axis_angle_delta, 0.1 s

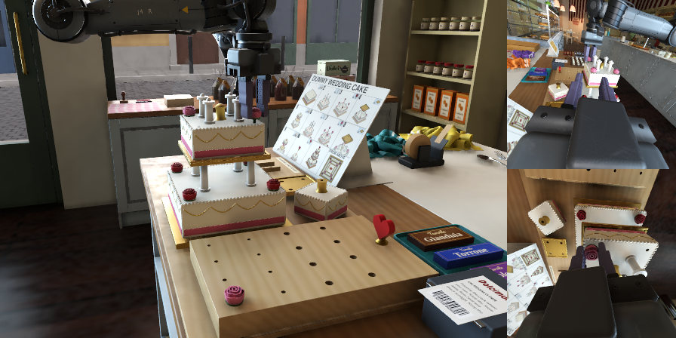R 356 -258 1018, 0 0 -100, -82 -57 -1, 26. L 309 74 1071, 12 -99 4, -99 -12 -2, 33. Base. Camera 392 -1111 1182, -4 95 -32, 100 5 0

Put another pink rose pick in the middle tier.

right position: 0.0 0.0 -1.0; rotation: -0.05 -0.94 0.33 0.1; gripper: 0.0
left position: 0.0 0.0 0.0
base: 0.0 0.0 0.0
